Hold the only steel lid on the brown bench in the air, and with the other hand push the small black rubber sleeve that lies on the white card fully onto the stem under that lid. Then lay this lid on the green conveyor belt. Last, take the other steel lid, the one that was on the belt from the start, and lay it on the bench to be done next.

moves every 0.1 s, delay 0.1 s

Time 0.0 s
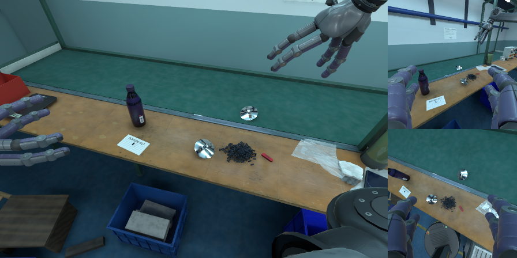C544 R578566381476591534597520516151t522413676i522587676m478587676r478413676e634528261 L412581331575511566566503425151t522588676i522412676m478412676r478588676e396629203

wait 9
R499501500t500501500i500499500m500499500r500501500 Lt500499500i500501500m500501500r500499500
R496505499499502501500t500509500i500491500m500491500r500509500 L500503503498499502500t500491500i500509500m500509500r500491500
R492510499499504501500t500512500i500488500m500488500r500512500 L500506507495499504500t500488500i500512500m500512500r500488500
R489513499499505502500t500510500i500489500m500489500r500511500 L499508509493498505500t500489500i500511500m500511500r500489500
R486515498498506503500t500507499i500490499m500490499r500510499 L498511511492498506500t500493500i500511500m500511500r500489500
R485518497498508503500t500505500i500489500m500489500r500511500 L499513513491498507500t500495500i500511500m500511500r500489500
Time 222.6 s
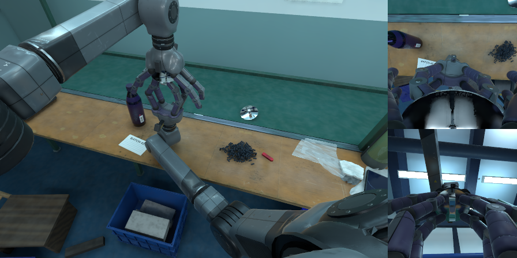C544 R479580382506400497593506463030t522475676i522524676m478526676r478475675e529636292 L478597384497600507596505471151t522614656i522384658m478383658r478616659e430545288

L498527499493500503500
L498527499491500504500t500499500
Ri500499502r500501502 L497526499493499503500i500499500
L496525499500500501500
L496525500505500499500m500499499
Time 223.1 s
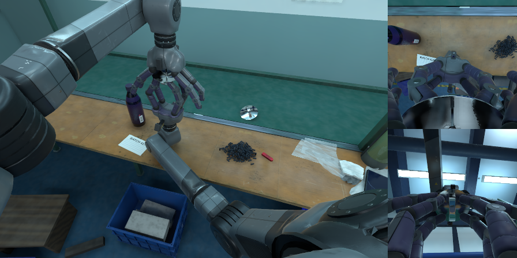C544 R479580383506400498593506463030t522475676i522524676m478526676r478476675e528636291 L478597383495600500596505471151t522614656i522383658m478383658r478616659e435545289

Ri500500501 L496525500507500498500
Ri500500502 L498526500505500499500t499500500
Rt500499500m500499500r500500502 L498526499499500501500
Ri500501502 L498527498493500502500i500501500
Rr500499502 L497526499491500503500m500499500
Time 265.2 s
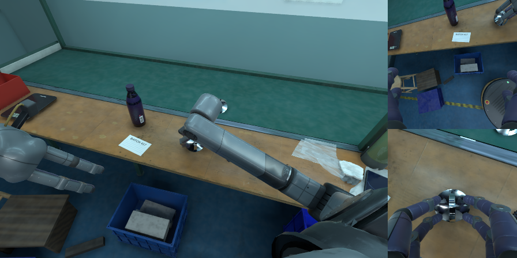C544 R501655387486592537599509515047t522467676i522533676m478532676r478467676e592624299 L418594314489585551592528472151t523615656i522384659m478383658r478617658e360551197

hold
hold
R501491496
R503480492
R506469488
R508463486
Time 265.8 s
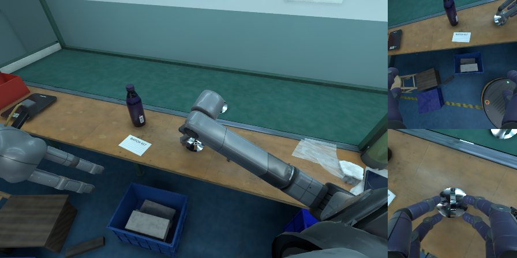C544 R502649384486592537598509515047t522467676i522533676m478532676r478467676e593624299 L418594314489585551592528472151t523615656i522384659m478383658r478617658e360551197

R516461487501501499500e511492501
R526462490502501498500e517489499
R535467494503501497500
R542473498504502496500
R544477501504502496500
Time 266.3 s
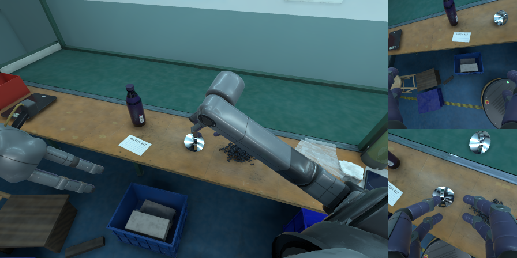C544 R518628379490590543599505513047t522467676i522533676m478532676r478467676e603619296 L418593314489585551592528472151t523615656i522384659m478383658r478617658e360551197

R544478502504502496500
R542479501504502496500
R539481501504502496500e512495485
R534483501503502496500
R530485501503502496500
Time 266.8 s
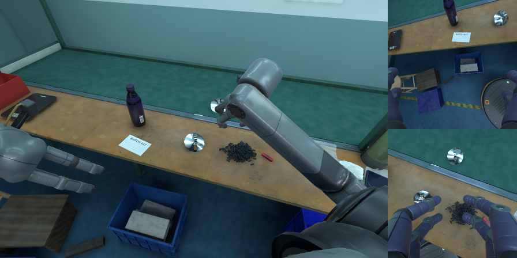C544 R540617380496587549599498511047t522467676i522533676m478532676r478467676e610617286 L418593314489585551592528472151t523615656i522384659m478383658r478617658e360551197

R526488501503502497500
R522489500502501497500
R517491500502501498500
R512494500
R507497500
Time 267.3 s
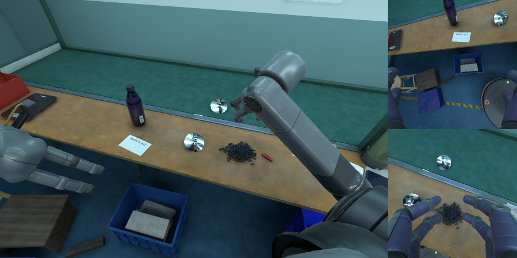C544 R551611381500585553599495509047t522467676i522533676m478532676r478467676e611618282 L418594314489585551592528472151t523615656i522384659m478383658r478617658e360551197

R502499500500500499500
R500500500
hold
hold
hold
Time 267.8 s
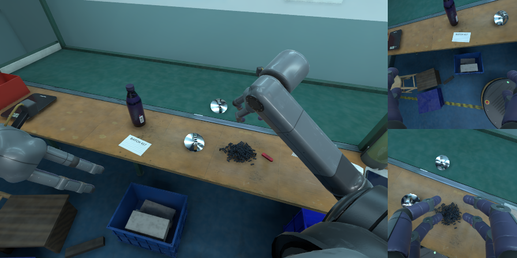C544 R552611381501585553599494509047t522467676i522533676m478532676r478467676e611618281 L418593314489585551592528472151t523615656i522384659m478383658r478617658e360551197

hold
hold
hold
hold
hold
